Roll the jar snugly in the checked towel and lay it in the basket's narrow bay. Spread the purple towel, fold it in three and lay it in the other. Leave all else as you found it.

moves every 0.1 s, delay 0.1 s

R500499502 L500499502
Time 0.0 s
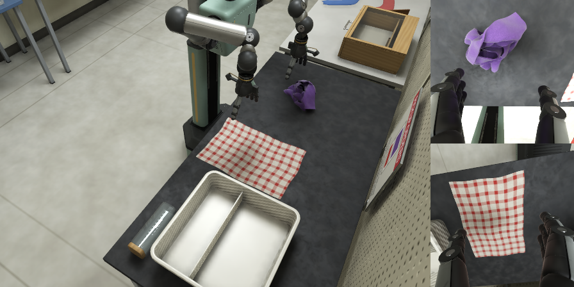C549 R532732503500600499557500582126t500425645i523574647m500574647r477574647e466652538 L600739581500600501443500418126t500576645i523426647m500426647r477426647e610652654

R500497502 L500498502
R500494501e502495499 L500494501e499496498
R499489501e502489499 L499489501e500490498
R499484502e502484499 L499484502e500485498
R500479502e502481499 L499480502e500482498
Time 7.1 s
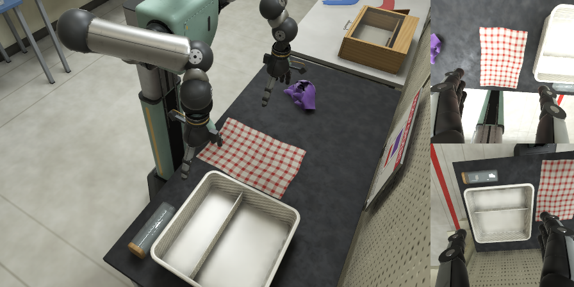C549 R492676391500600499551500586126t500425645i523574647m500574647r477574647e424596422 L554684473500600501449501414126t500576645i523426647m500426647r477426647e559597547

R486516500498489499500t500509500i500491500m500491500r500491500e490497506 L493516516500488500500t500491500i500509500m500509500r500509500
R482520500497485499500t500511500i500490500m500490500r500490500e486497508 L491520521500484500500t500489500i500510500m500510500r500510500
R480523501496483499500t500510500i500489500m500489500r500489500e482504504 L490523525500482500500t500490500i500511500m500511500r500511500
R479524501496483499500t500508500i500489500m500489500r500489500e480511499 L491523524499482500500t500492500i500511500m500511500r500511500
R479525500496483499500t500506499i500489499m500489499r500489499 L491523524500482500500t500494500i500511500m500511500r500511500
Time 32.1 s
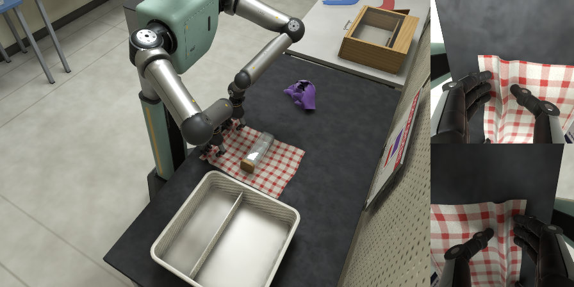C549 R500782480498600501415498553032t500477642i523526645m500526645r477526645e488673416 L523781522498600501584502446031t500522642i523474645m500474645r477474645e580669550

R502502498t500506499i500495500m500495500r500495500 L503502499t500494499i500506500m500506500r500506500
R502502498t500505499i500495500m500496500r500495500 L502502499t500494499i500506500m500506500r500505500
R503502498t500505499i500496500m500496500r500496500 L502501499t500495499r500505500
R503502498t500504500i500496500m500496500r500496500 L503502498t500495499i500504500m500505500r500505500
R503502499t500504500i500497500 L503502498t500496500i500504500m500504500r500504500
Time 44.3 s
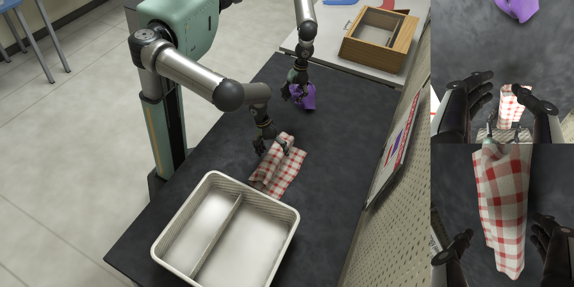C549 R566766468537590477424544548103t500439645i523559647m500559647r477559647e511655432 L591743531496599488585497447032t500526645i523476646m500476647r477476646e588635605

R513491491
R514484491
R516482489
R517484488
R519485487
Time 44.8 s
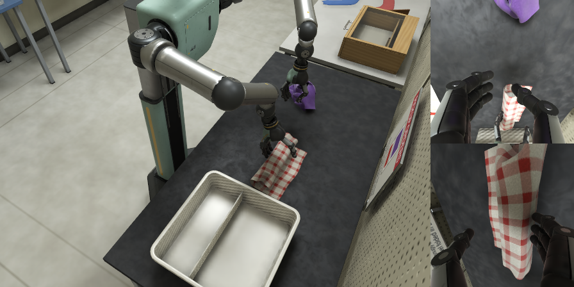C549 R573762463537590477424544548103t500439645i523560647m500560647r477559647e511652432 L590743531496599487585497447032t500526645i523476646m500476647r477476646e588635605

R520488487
R521492486
R521495486
R519497487
R515497490
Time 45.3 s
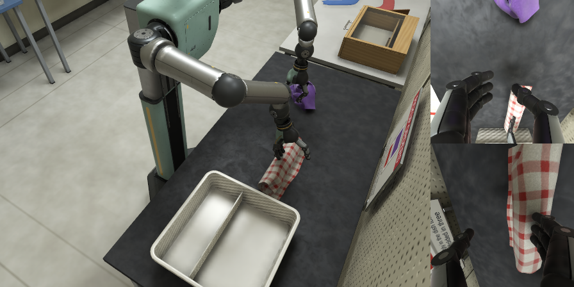C549 R585757456537590477424544548103t500439645i523560647m500560647r477559647e511650432 L590743531496599487585497447032t500526645i523476646m500476647r477476646e588635605

R503494497e502495503
R491492505
R484495508
R484499508
R484502508
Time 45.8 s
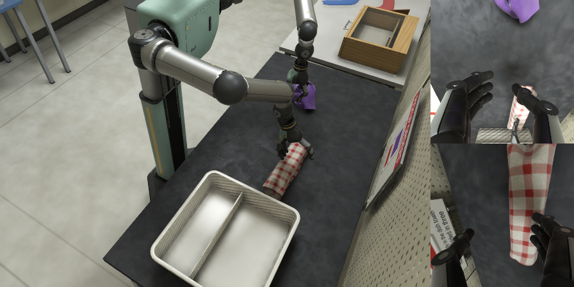C549 R586754455537590477424544548103t500439645i523559647m500560647r477559647e511647432 L590743531496599487585497447032t500526645i523476646m500476647r477476646e588636605

R485503508
R490501505
R496499502
hold
hold
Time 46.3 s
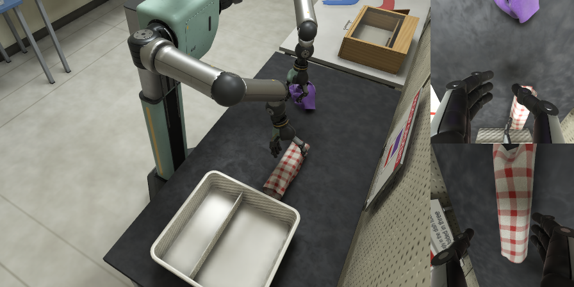C549 R580755458537590477424544548103t500439645i523559647m500560647r477559647e510648431 L590743531496599487585497447032t500526645i523476646m500476647r477476646e588636605

hold
hold
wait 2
R498513500501501500500
R498526500
R499528500500500501500
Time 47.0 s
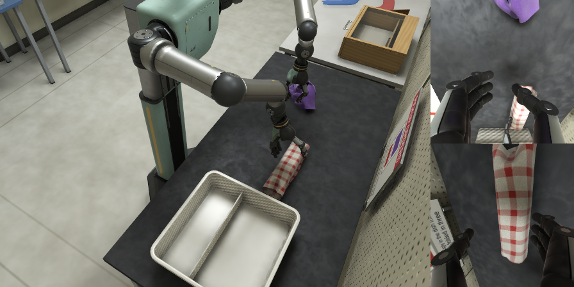C549 R580758458537590477424543548103t500439645i523559647m500560647r477559647e511649432 L590743531496599487585497447032t500526645i523476646m500476647r477476646e588636605

R502521499
R506511496
R510500492
R512490491
R514484490
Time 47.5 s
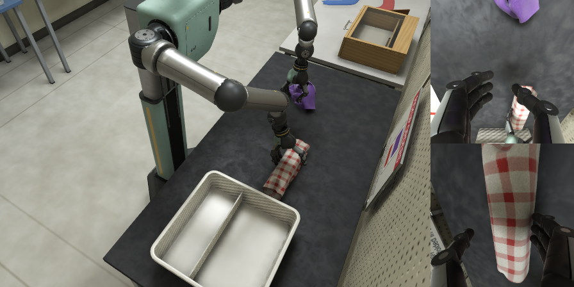C549 R583767457536590477424543548103t500439645i523559647m500560647r477559647e512656434 L590743531496599487585497447032t500526645i523476646m500476647r477476646e588636605

R516482489
R517484489e505490505
R519486487
R520488486
R520492485i500499500
